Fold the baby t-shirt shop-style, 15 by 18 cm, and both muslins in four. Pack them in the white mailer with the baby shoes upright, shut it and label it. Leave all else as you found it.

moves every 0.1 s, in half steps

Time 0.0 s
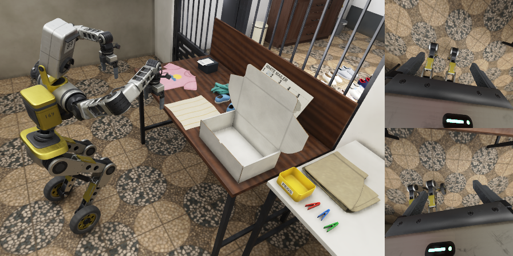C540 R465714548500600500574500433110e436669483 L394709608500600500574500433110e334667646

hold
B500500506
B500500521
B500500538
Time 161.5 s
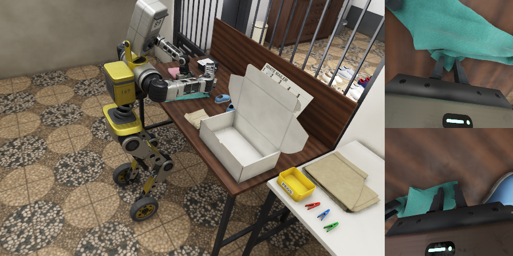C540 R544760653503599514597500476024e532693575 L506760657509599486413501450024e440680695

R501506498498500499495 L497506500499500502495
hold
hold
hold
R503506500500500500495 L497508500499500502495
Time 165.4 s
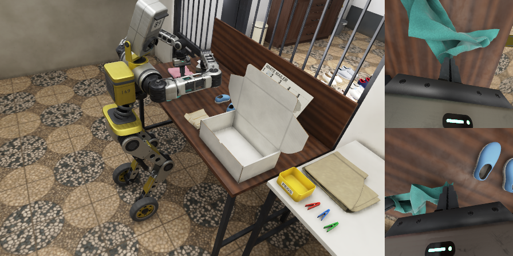C540 R537732642508598515590500456002e540676563 L500732659514599490406510468002e430668697

R484456476501518498500 L488456505508516494500
R484456476501518498500 L486456504507516495500
R485456474501518498500 L488456505507514495500
R487456475501518496500 L486456507507514495500
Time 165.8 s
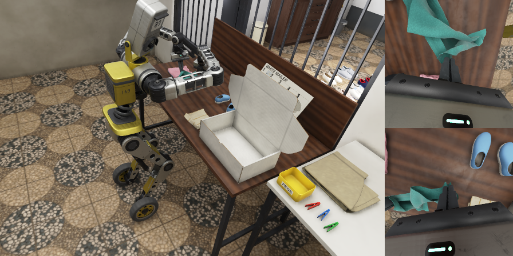C540 R533724638510598517584500445002e541671558 L498724660518598493404516478002e425665697

R485456474500518497500 L486454507507516495500
R481458473500518497500 L483456504508514497500
R478460473500516497500e498466487 L480460501511512499500e485478495
R474460472498516499500 L482460500513512500500
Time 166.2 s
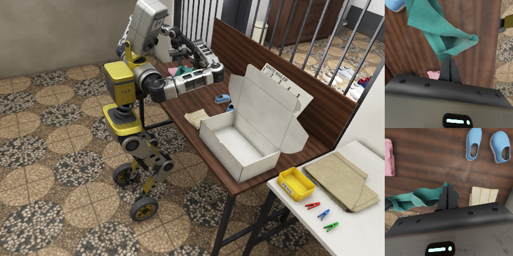C540 R527713633514598517575501434002e541664555 L495713660521598497402521492002e420662697

R472460471498516499500 L482462500511512502500
R474462472498514496500 L480462501511512502500
R474462472498514496500 L480460501511512502500
R474462472498516499500 L480458501511512502500
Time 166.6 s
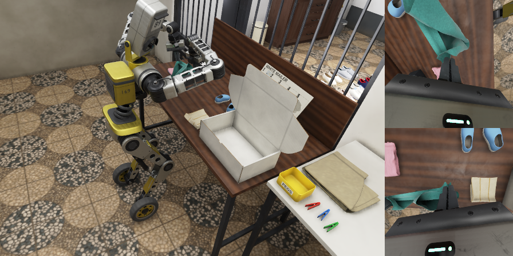C540 R520704627517597517568501426002e540658553 L491704659521598502402521504002e419658696

R472460471498516499500 L480460501511512502500
R472460471497514497500 L480460501513512500500
R472460471497514497500 L482460503513512500500
R474462469497516497500 L482460503511512502500e491478492
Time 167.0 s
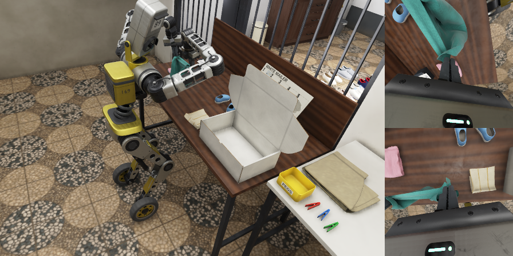C540 R513695622519597516559502419002e538652552 L487695658522597506404521517002e417655695

R472462471497516497500 L482460503513512503500
R472462471497514497500 L480460504514512502500
R475464471496514499500 L482462506513510500500
R486478477494508498500 L486476507509504502500
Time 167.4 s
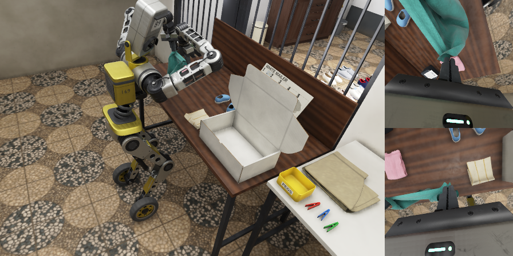C540 R507687618521596515550503414002e536646551 L484687657523597511406520528002e416651693

hold
hold
hold
hold
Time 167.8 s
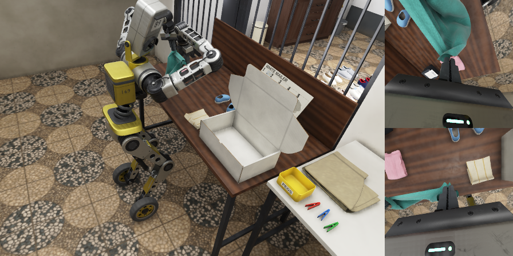C540 R507686618522596515550502414002e535645551 L484687657523597511406519528002e416650693

hold
hold
hold
hold
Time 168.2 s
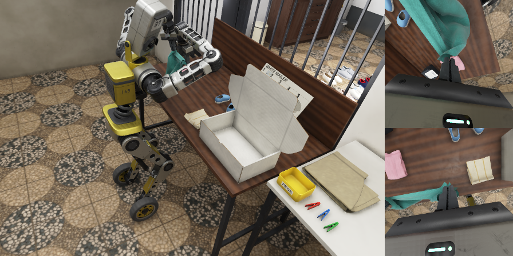C540 R507686618522596515550502414002e535645551 L484687657523597511406519528002e416650693

hold
hold
hold
hold
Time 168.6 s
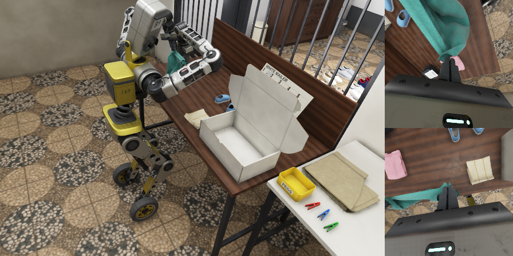C540 R507686618522596515550502414002e535645551 L484687657523597511406519528002e416650693

hold
hold
hold
hold
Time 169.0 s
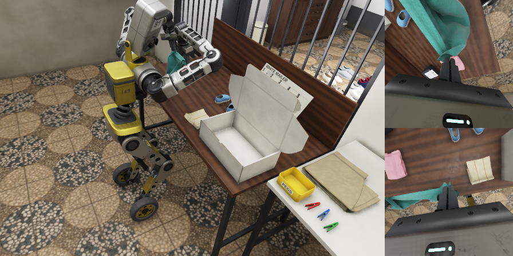C540 R507686618522596515550502414002e535645551 L484687657523597511406519528002e416650693

hold
hold
hold
hold
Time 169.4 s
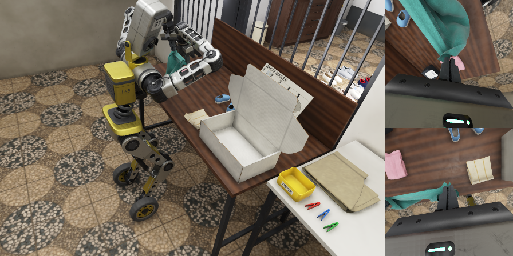C540 R507686618522596515550502414002e535645551 L484687657523597511406519528002e416650693

hold
hold
hold
R483504483494502500500e494490498 L478504494503496503500
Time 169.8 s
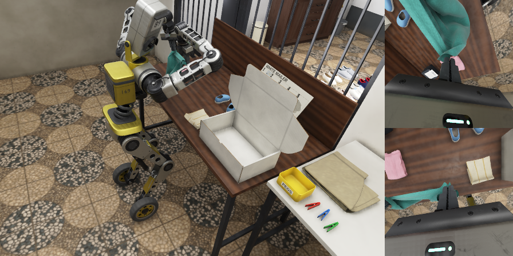C540 R506686617522596515550502414002e535645551 L484687656523597511406519528002e416650693

R461508472493502502500 L459508480502496504500
R451510468493500502500 L448508474500498506500
R450510470492500503500 L451508474499498507500
R448510471493500505500 L453508472e483490496
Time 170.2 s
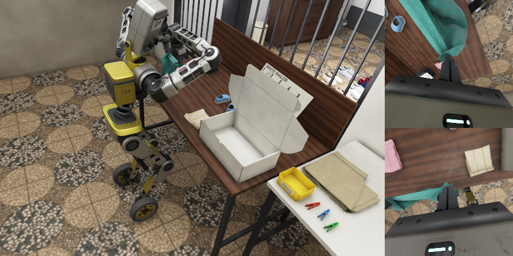C540 R497688612520597513550501413002e533643552 L475688650520597510405517528002e412651693

R451510474495498503500 L455510472500498506500
R472520484 L473520482
R492532493 L493530496
R502536501 L503534503
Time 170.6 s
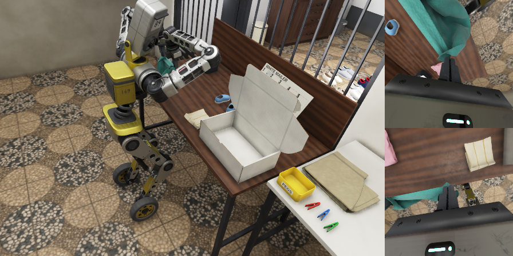C540 R491693609518598511550500413002e533643553 L469693646518598510405515527002e410650693

R503536503 L505534504
R512532505497500503500 L512532508499498502500
R521530510 L521530513
R525528514497500503500 L525528517499500504500
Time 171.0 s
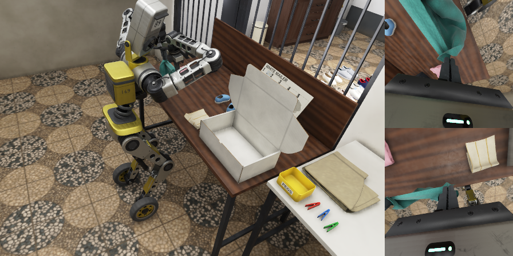C540 R494700611517598510550501413002e535647554 L472700648517598509405514527002e412653694

R525528514 L525528517
R526528512497500503500 L525528517500498503500
R526530512497500503500 L525530517500498503500
R529534515496498502500 L530534518e514506502
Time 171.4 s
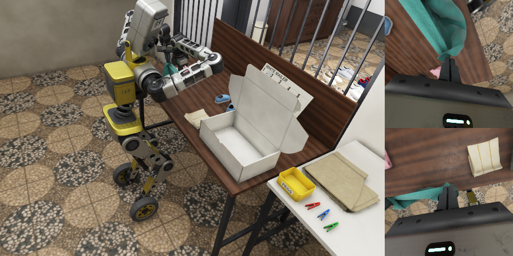C540 R499706614515598510550501413002e537652554 L477706651515599508404512527002e416656695

R532540518496498502500 L531538519499500502500
R532540518497500503500 L533538520497498503500
R532542518497500503500 L533540520
R532542518 L533542520500500503500
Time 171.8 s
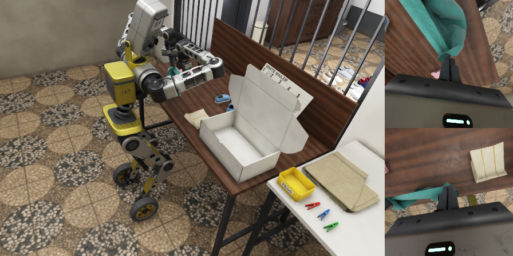C540 R505713617513599508550500413002e540658554 L483713655513599507404511526002e420658696

R534542516497500503500 L533542520500500503500
R534542516e506522502 L534540519
R535542517 L533540520500498503500
R532540518496498502500 L533542520
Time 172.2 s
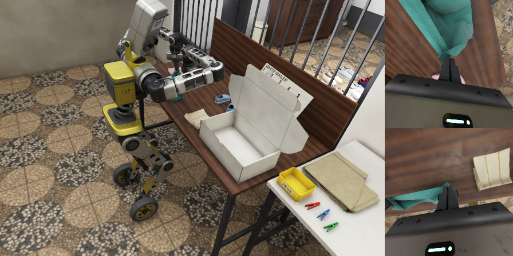C540 R513723622512599507550501413002e541663555 L491723659511599506404509526002e425662697

R532542518 L533542520499500502500
R535542517497500503500 L533542520499500502500
R532542518 L533542520500498503500
R534542516499500502500 L534542522500498503500
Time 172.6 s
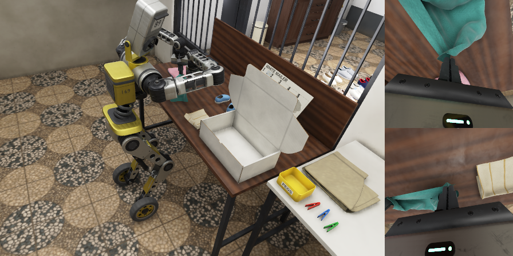C540 R520731626509599506550500413002e542669556 L498731663509599505404508526002e431666697

R532542518499500502500 L533542520e528510495
R532542518497500503500 L533542520500500503500
R535542517 L533540520500500503500
R535542517499498502500 L531542522
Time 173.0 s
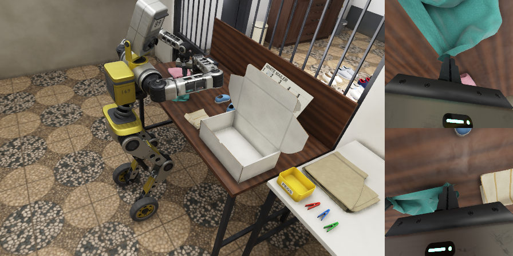C540 R527740630508600505550501413002e542674558 L505740667508600504404506527002e437669695

R532542518497498503500 L531542522499498502500
R532542518 L533542520
R534542516497500500500 L533540520500498503500
R532538515497500503500e493520518 L531538519499500504500
